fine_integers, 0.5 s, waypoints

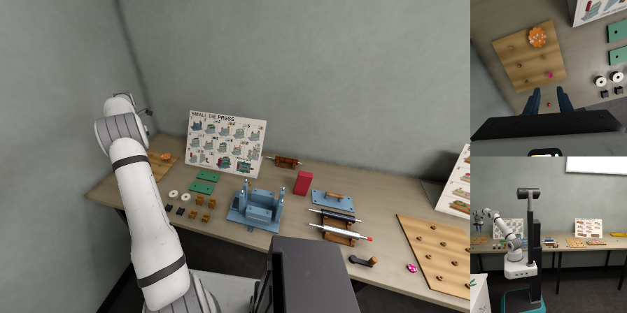R 465 -560 180, 0 0 -100, -93 37 0, 33. Base. Head -82 39. Camera -64 65 684, 10 -77 -63, -99 -13 0
46529,-55957,18041,-17654,25957,24,3274,0,0,0,-14393,6834

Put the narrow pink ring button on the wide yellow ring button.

46440,-55564,14737,-17648,25946,15,3274,-154,27,-28,-14386,6834
